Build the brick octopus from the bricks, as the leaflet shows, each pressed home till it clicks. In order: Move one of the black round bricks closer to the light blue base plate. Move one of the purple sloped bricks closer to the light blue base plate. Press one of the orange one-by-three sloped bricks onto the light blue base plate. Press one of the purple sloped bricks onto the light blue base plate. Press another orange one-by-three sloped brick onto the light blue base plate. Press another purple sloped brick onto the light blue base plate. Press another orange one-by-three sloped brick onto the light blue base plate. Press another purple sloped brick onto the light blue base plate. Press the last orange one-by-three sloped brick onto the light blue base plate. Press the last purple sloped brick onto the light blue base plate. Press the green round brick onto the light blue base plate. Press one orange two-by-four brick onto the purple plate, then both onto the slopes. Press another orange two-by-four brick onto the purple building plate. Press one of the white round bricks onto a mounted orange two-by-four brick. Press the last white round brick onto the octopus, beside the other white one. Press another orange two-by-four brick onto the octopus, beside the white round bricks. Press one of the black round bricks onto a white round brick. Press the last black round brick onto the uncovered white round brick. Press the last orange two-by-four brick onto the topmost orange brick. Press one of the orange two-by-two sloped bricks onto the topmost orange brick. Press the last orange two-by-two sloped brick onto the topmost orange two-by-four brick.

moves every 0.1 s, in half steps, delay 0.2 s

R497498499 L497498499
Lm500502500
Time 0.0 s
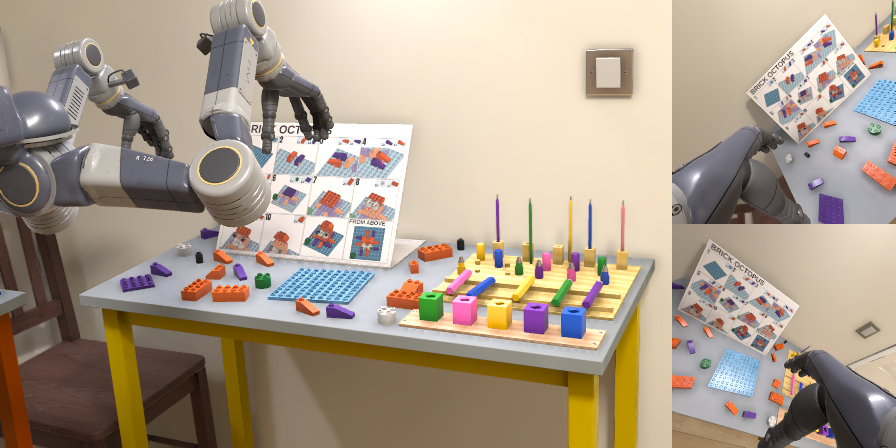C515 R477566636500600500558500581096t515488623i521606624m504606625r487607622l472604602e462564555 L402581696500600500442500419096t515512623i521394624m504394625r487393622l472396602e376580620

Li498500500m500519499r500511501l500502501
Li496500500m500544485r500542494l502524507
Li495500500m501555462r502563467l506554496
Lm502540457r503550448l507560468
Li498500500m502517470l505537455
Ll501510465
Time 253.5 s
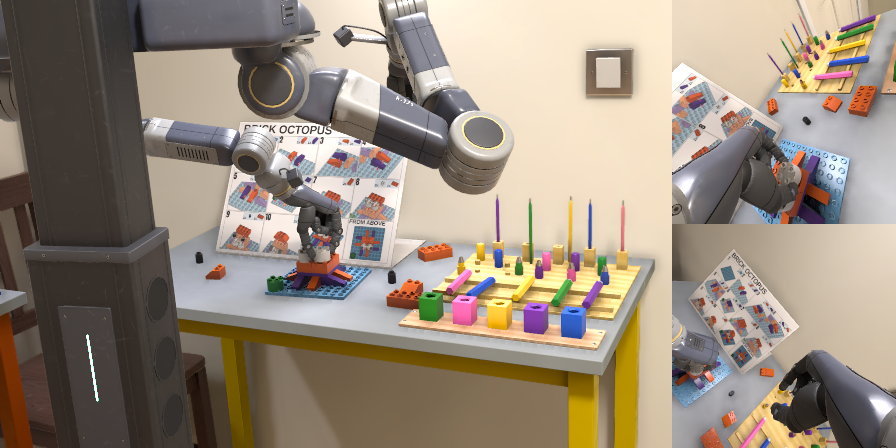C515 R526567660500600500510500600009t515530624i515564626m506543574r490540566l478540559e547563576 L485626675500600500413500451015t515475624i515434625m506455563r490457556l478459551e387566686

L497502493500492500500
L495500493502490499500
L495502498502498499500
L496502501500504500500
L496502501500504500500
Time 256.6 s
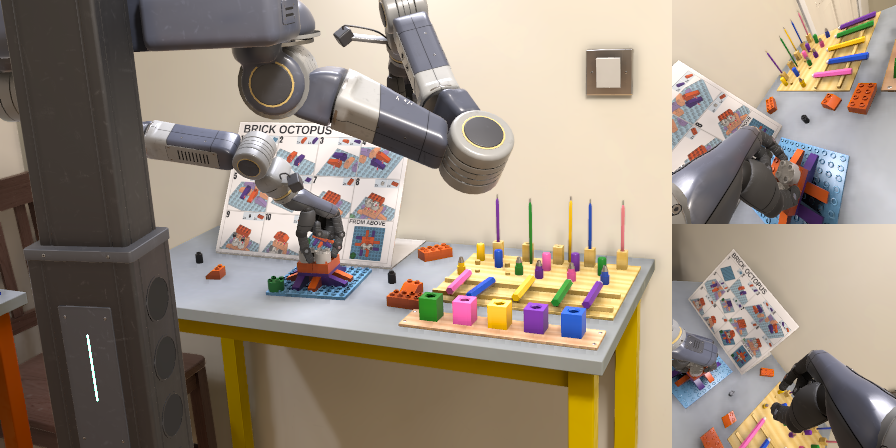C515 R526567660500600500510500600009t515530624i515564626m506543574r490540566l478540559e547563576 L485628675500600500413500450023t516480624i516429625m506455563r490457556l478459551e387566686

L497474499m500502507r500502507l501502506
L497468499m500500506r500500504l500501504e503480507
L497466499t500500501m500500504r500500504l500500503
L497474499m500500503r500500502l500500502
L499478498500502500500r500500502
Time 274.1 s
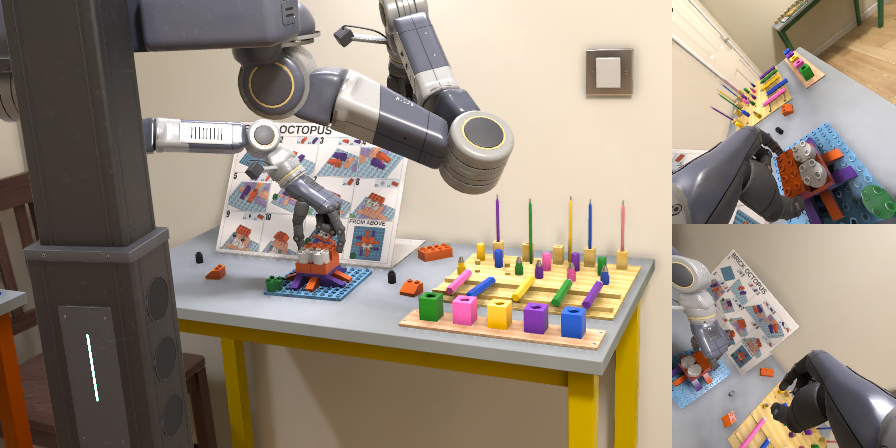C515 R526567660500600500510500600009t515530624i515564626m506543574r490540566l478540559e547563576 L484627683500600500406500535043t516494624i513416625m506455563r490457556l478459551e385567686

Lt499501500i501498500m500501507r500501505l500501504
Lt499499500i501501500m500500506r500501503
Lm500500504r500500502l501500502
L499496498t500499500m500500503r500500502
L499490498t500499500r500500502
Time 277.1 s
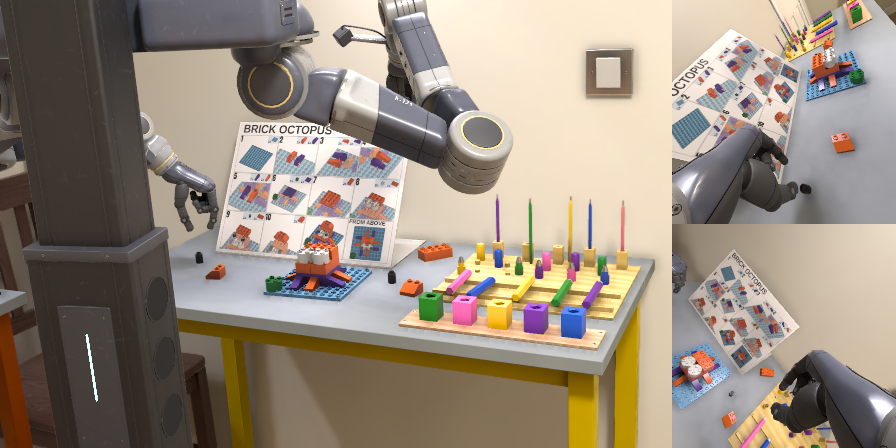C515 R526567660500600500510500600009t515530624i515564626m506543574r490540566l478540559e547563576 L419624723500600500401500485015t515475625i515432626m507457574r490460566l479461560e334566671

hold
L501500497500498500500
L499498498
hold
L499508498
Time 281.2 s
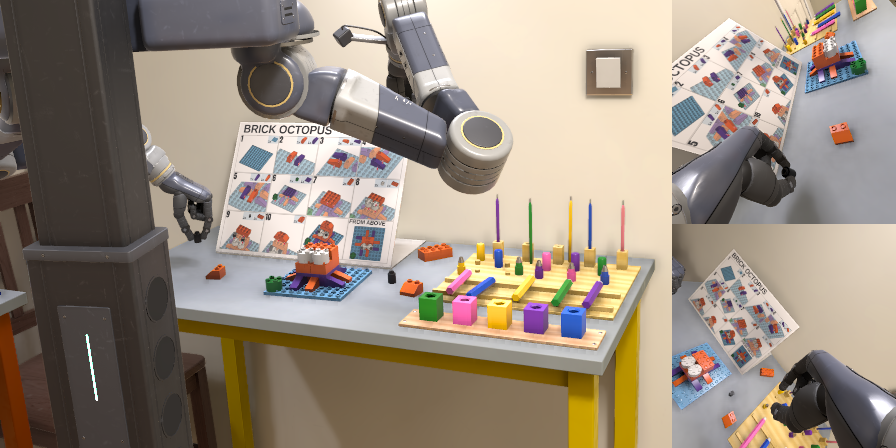C515 R526567660500600500510500600009t515530624i515564626m506543574r490540566l478540559e546564576 L418627723500600500401500483004t515467624i516441626m507455563r490458556l478458551e334568670

L574474435500494500500
L575480434500494500500e529488525
L575484432500494500500e537490529
L575484432499492498500t502489496r500499500e545498528
L575484432499492498500e553504527
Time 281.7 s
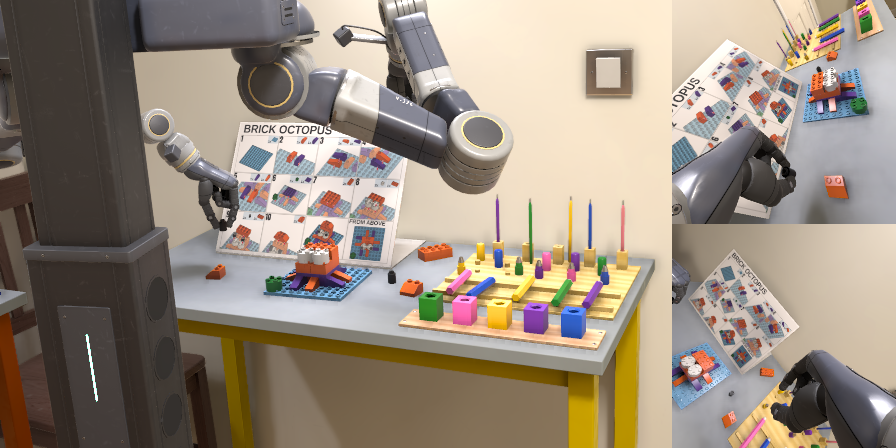C515 R526567660500600500510500600009t515530624i515564626m506543574r490540566l478540559e547563576 L434619710500600500402500479004t515467624i516441626m507455563r490458556l478458551e338564675

L575484432500492500500e562506527
L575484432500492500500e570510525
L573488433499494498500e574510520
L573490433499494498500
L563502441500494500500
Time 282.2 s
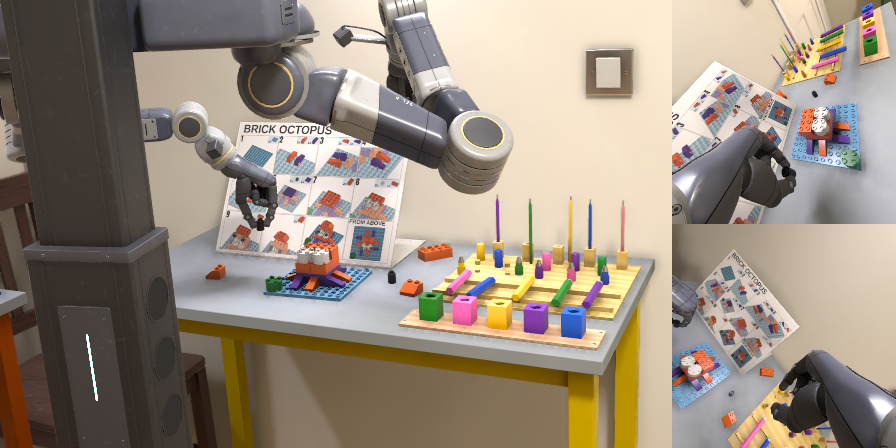C515 R526567660500600500510500600009t515530624i515564626m506543574r490540566l478540559e546564576 L457615690500600500404500471003t516467624i516441626m507455563r490457556l478458551e354565683

L550516453500494500500
L532524471
L514526486
L502520495
hold
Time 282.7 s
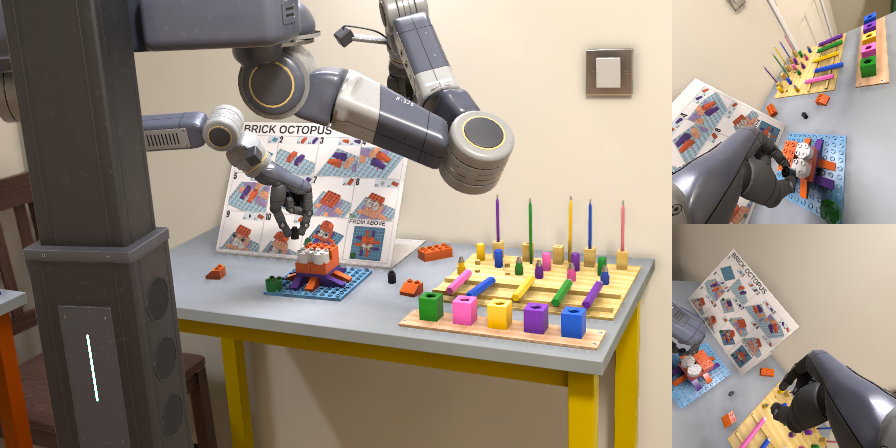C515 R526567660500600500510500600009t515530624i515564626m506543574r490540566l478540559e547563576 L473617676500600500406500467003t516467624i516441626m507455563r490457556l478458551e371569685

hold
hold
L499500496500494500500
L499504496500490500500
L499506498
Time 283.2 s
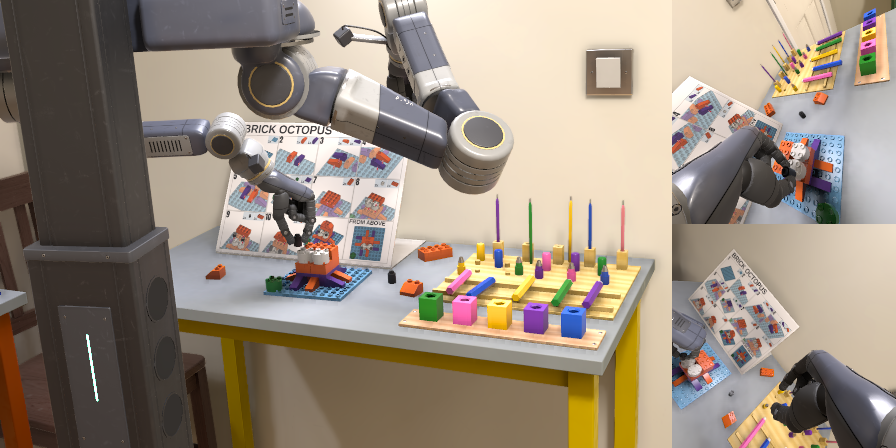C515 R526567660500600500509500600009t515530624i515564626m506543574r490540566l478540559e547563576 L474620676500600500406500467003t516467624i516441626m507455563r490457556l478458551e372571684

L499508498500498500500
L497506499
L497504499
hold
L499500498
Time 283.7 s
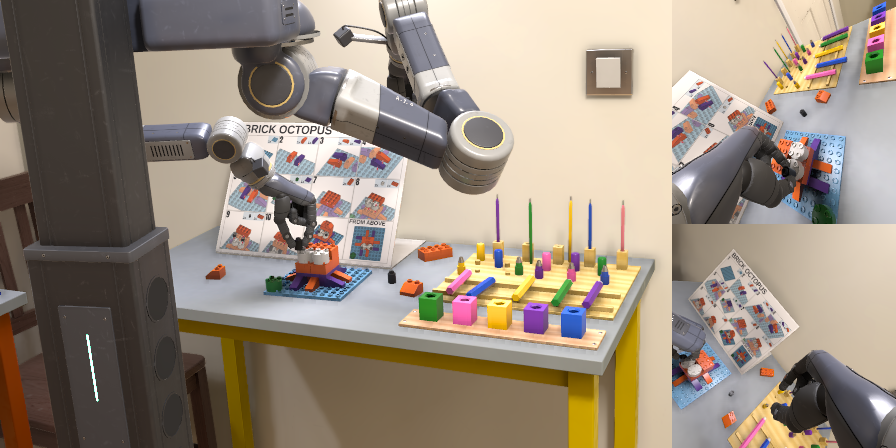C515 R526567660500600500510500600009t515530624i515564626m506543574r490540566l478540559e547564576 L474621675500600500407500462003t516467624i516441626m507455563r490457556l478458551e373573683

L499500498
L499500496
hold
L495500498e499494503
L493500498
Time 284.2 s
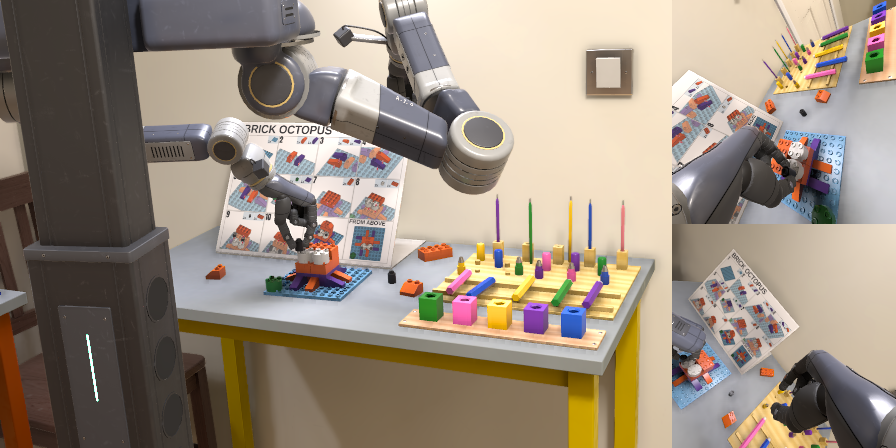C515 R526567660500600500510500600009t515530624i515564626m506543574r490540566l478540559e547564576 L474622675500600500407500462003t516467624i516441626m507455563r490457556l478458551e373573683

L494500500
L496500501
L499500503
L501502504
L503502501
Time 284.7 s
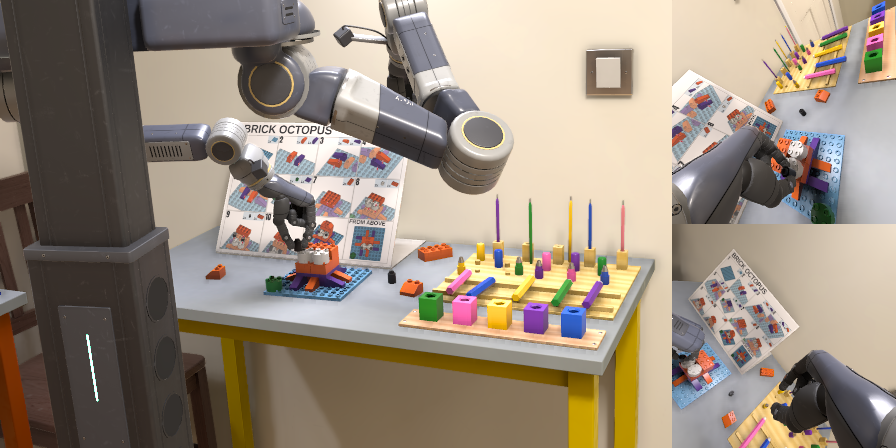C515 R526567660500600500510500600009t515530624i515564626m506543574r490540566l478540559e546563576 L474622675500600500407500462003t516467624i516441626m507455563r490457556l478458551e372572683

L499502498
L496502495
hold
hold
hold
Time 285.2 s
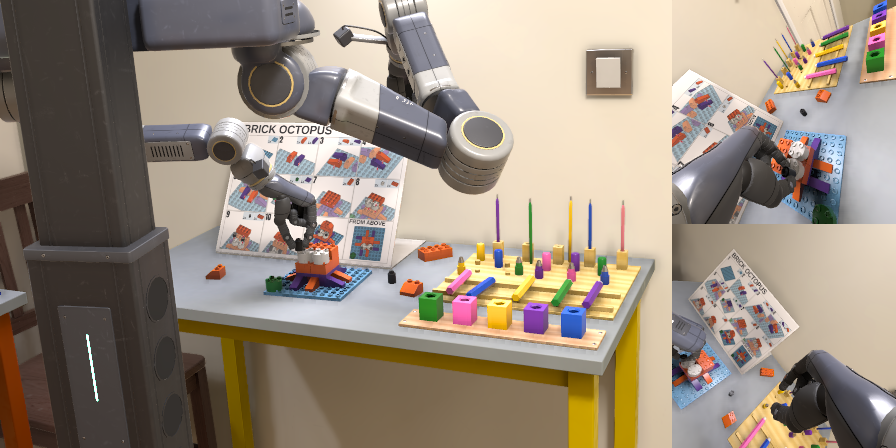C515 R526567660500600500510500600009t515530624i515564626m506543574r490540566l478540559e546563576 L474622676500600500407500462003t516467624i516441625m507455563r490457556l478458551e373572683

Lt502484495i502517493
Lt502482494i503519492
L497506497t503481494
L497510497
L497512497
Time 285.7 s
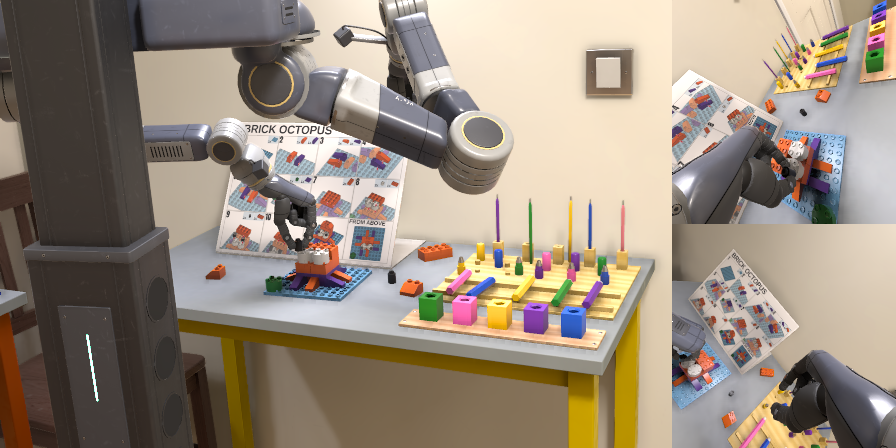C515 R526567660500600500510500600009t515530624i515564626m506543574r490540566l478540559e546563576 L474622676500600500407500462003t516467624i516442625m507455563r490457556l478458551e373572683

L497516497
L499518496
L499520496
hold
L497512497
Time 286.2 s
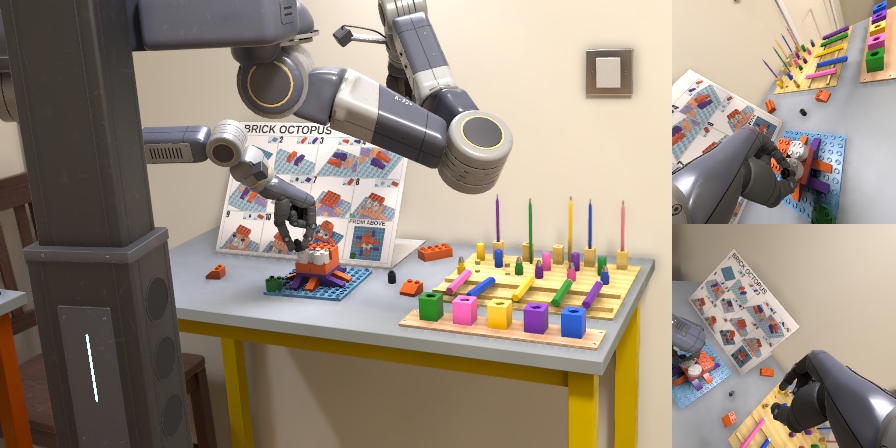C515 R526567660500600500510500600009t515530624i515564626m506543574r490540566l478540559e546564576 L474623675500600500407500462004t516468624i516443625m507455563r490457556l478458551e372573683

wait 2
L497506497
L497500497t501485495i502513495
L497498497t501495499i501505499
Lt500501500i500499500
Lt500502500i500499500
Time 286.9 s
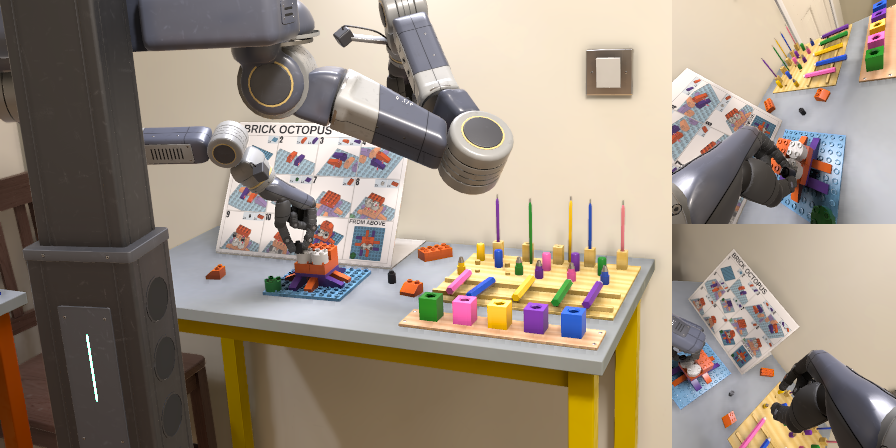C515 R526567660500600500510500600009t515530624i515564626m506543574r490540566l478540559e546564576 L474623675500600500407500462003t516467624i516442625m507455563r490457556l478458551e373573683

Lt500503500i500498499
Lt500504500i500497500
Lt500503500
Li499498500m500500502r500501501l500501501
Li499497500r500501502
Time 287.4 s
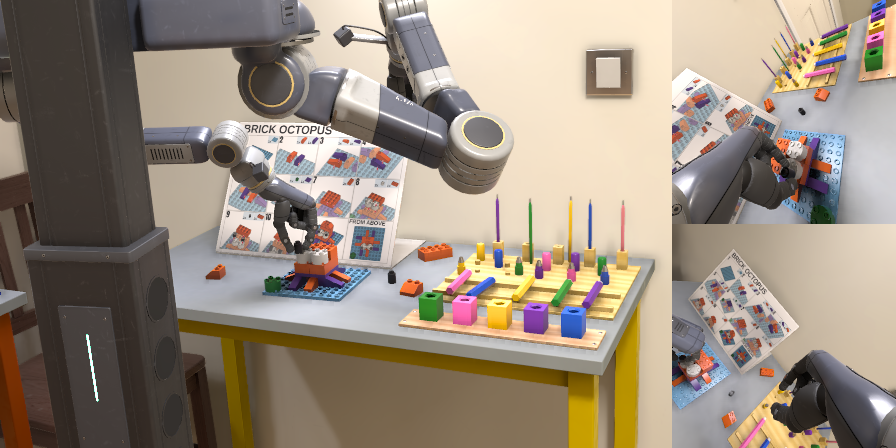C515 R526567660500600500510500600009t515530624i515564626m506543574r490540566l478540559e546563576 L474623675500600500407500462009t516471624i516439625m507455563r490457556l478458551e372573682

L500496500l500501501
L498492501m500500502r500500502l501500501
L497484499i500498500l501500501
L497474499m500501503r500500502l501501503
L497466499t499500500m500502504r500500503l500501504e504480511
L499466498m500501504r500500503e505478513
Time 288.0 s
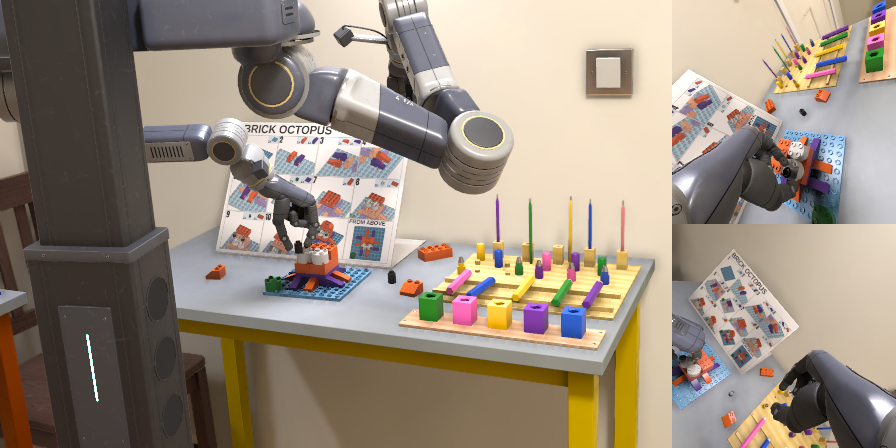C515 R526567660500600500510500600009t515530624i515564626m506543574r490540566l478540559e546563576 L474621675500600500407500462012t516472624i515435625m507456566r490458559l478459552e373573683

L499472498i500500501m499501504r500500503l500500503
L501476497
L514474497500502500500m500500502r500500502
L533474498500504500500t500502500i500498500m500499502r500500502l500500502
L562492495500508500500
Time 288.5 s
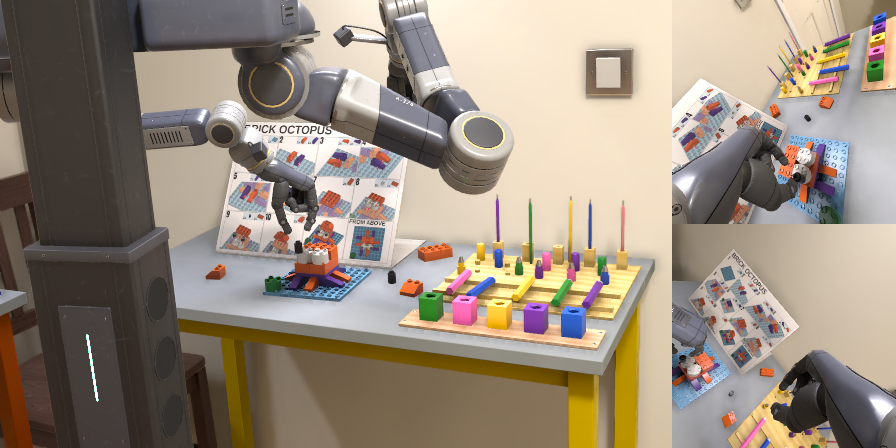C515 R526567660500600500510500600009t515530624i515564626m506543574r490540566l478540559e547564576 L474614675500600500407500462012t515473624i515434625m506458571r490458563l478460557e374568685

L586514495502512499500m500499502r500501501l501500501e578490498
L597526495502516499500r500501501e586490490
L598528494499516498500e590492482
L598532494499516498500e589496474
L594536494501514497500e588498466
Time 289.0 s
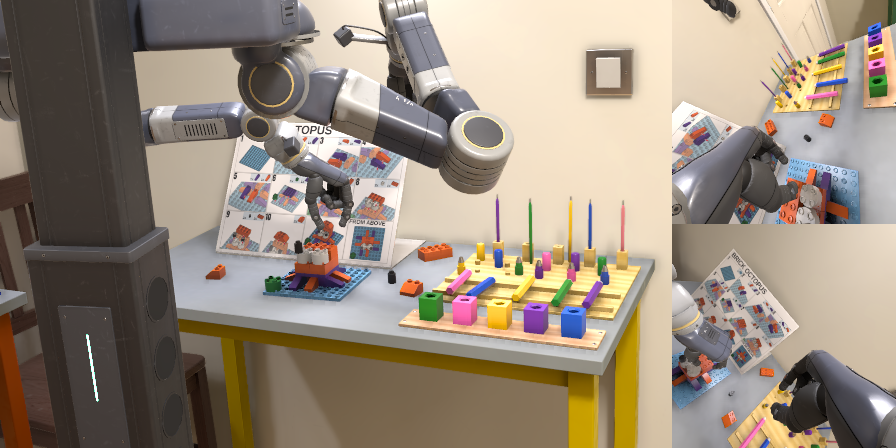C515 R526567660500600500510500600009t515530624i515564626m506543574r490540566l478540559e546563576 L493614675499600500404499471015t515474624i515432626m506457574r490459565l479460559e392565685

L573542495501510497500
L551544498501508497500
L525540499
L508532499
L500518500
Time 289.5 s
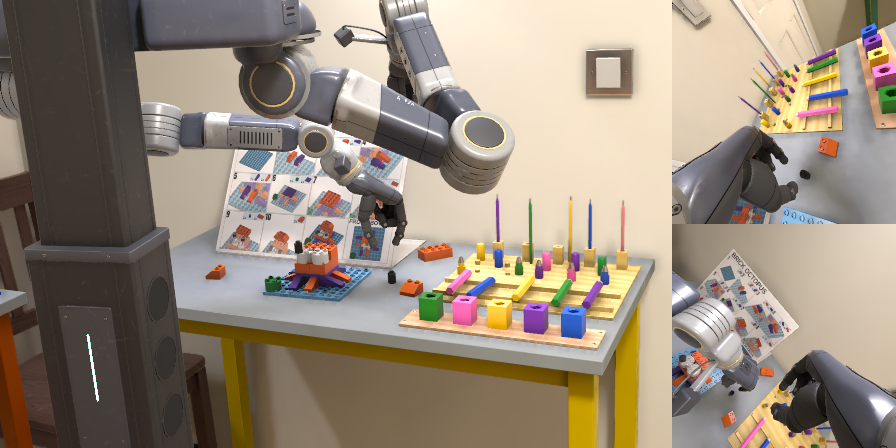C515 R526567660500600500510500600009t515530624i515564626m506543574r490540566l478540559e547563576 L516624673499600500402499483015t515474624i515432626m506457574r490459566l479460559e413565677

hold
hold
hold
L496514500
L496528501
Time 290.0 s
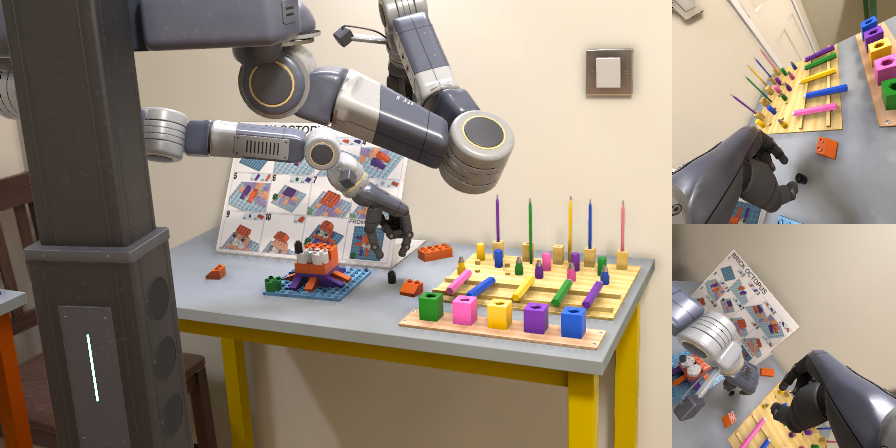C515 R526567660500600500509500600009t515530624i515564626m506543574r490540566l478540559e547563576 L518629673500600500401500483015t515474624i515432626m506457574r490459566l479460559e414567675

L497532499
L497528499
L497526499
L497524499
L497518499
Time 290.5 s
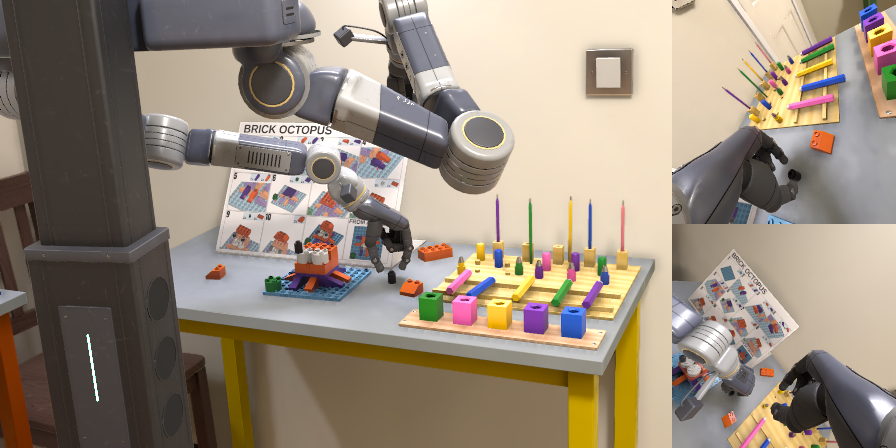C515 R526567660500600500510500600009t515530624i515564626m506543574r490540566l478540559e547563576 L518636674500600500401500483015t515474624i515432626m506457574r490459566l479460559e414570673

L497512499
hold
hold
Lt500496500i500505500
Lt500495500i500506500
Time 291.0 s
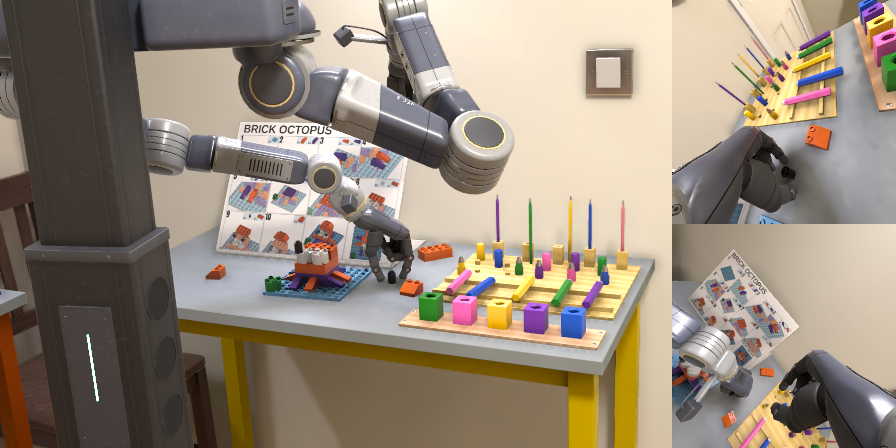C515 R526567660500600500510500600009t515530624i515564626m506543574r490540566l478540559e547563576 L518640674500600500401500483015t515474624i515432626m506457574r490459566l479460559e415572672

Li500506500
Lt500496500i500507500
Lt500496500i500506500
Lt500496500i501507500
Lt500498499i501504498
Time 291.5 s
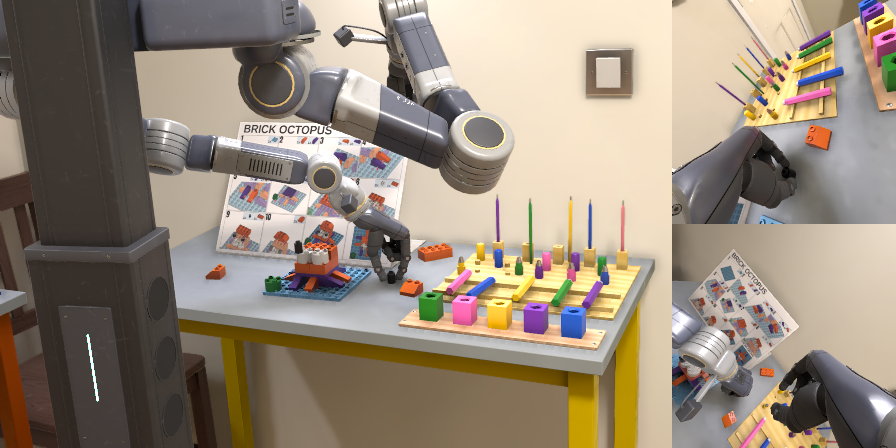C515 R526567660500600500510500600009t515530624i515564626m506543574r490540566l478540559e547563576 L518640674500600500401500483006t515469624i515440626m506456574r490459566l479460559e415572672

Lt501494498i502508497m500500498r500500499l500500499
Lt501489496i502511495m500500497r500500497l500500497
Lt501488496m500500497
Li501511496m500500497r500500497
Lm500500497r500500497l501499498
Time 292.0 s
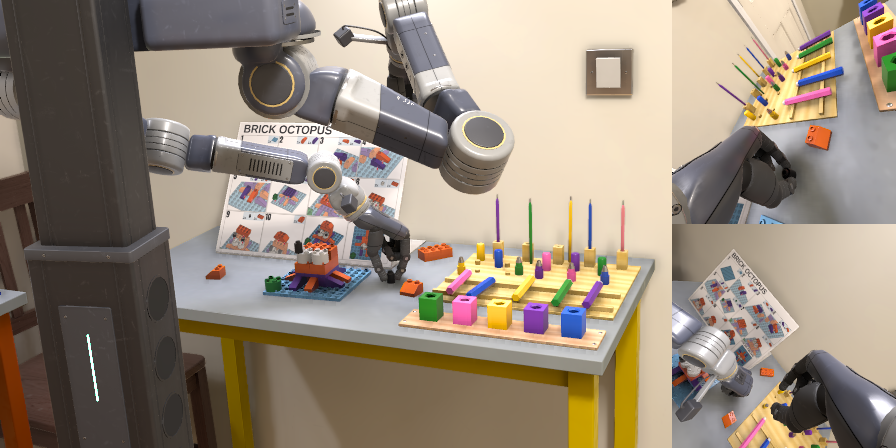C515 R526567660500600500510500600009t515530624i515564626m506543574r490540566l478540559e547563576 L518640674500600500401500483004t515468624i516442625m507456572r490460564l479460557e415572672

Lm500500497l501499498
Lm500500497r500500497l500499498
hold
Lm500500497r500499497l500500498
L497492499
L497484499t502489497m500500497r500499498l500499498e501488508
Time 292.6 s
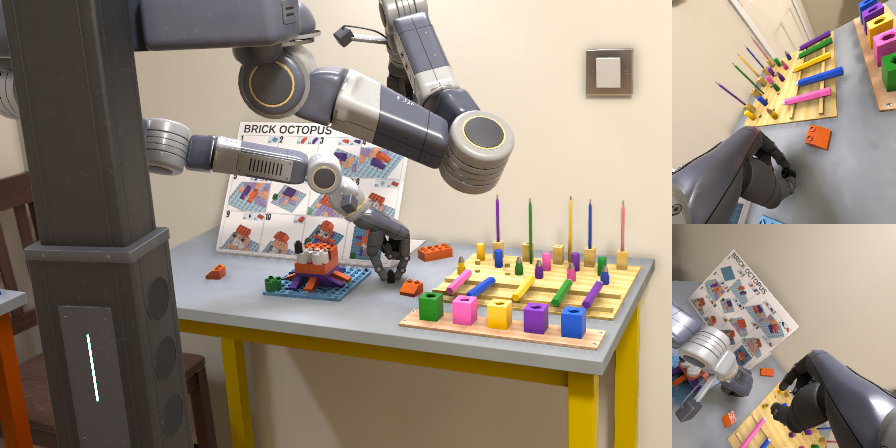C515 R526567660500600500510500600009t515530624i515564626m506543574r490540566l478540559e547563576 L518640674500600500401500483004t515468624i516442625m507456567r490460559l478459554e415572672

L497476499
L497470499
L497466499m500499498r499499499l500500499
L497462497
L493458498
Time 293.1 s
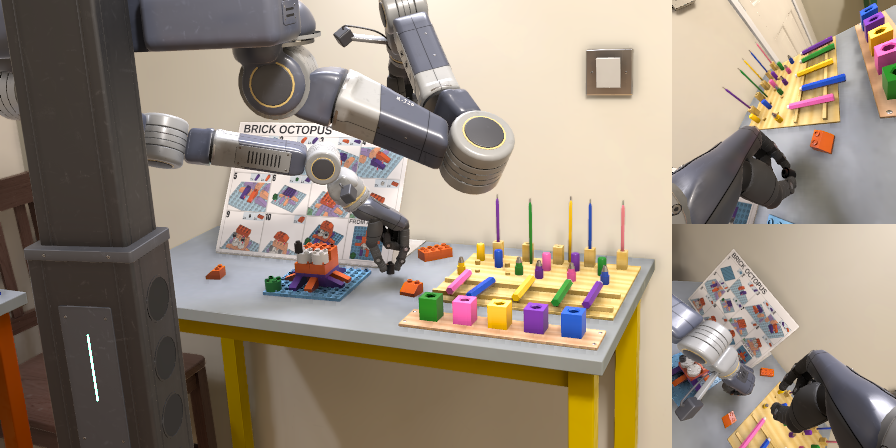C515 R526567660500600500510500600009t515530624i515564626m506543574r490540566l478540559e547563576 L518635674500600500401500483004t515468624i516442625m507456564r490458557l478458552e414569674

L487454499500498500500
L468450495500494500500
L447448495500490500500e455484533
L431454493500488500500
L422464492501486502500
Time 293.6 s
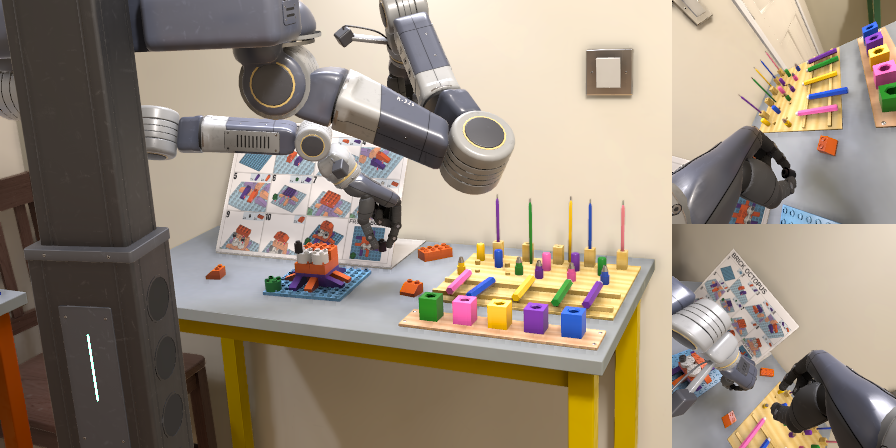C515 R526567660500600500510500600009t515530624i515564626m506543574r490540566l478540559e547563576 L513623673500600500402500480004t515468624i516442625m507455562r490458556l478458551e410566678

L419468491499484503500
L421470490498484501500e440502517
L430480491500486500500e447502512
L441492493501490502500
L462506495499494503500
